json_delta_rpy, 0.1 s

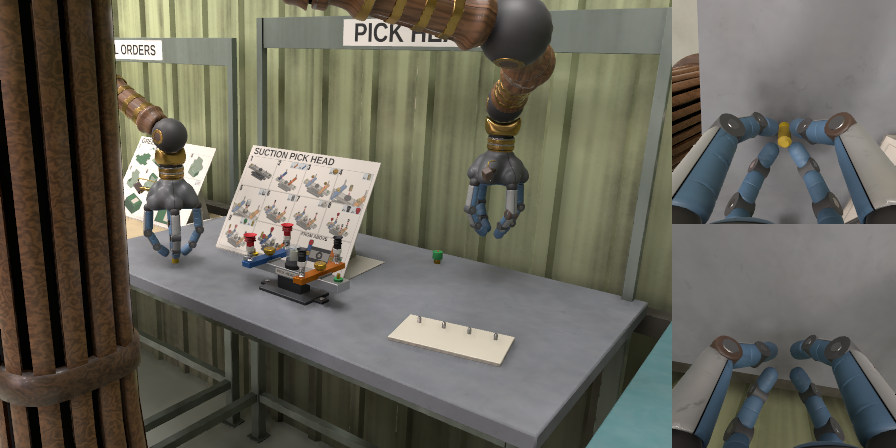R 766 -379 138, 0 0 -100, 54 84 0, 29, tips 0 -24 179, 25 0 179, 0 24 178, -25 0 179. L 367 275 36, 0 0 -100, 54 84 0, 26, tips 0 23 179, 23 0 179, 0 -23 179, -23 0 179. Base. Camera -524 -940 507, 76 60 -26, 63 -78 3

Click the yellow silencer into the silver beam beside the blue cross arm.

{"left": {"grip": 0.09, "thumb": {"thumb_x": 0.0, "thumb_y": -1.8, "thumb_z": 0.1}, "index": {"index_x": -1.3, "index_y": 0.0, "index_z": 0.1}, "middle": {"middle_x": 0.0, "middle_y": 2.2, "middle_z": 0.2}, "ring": {"ring_x": 2.0, "ring_y": 0.0, "ring_z": -0.8}}}
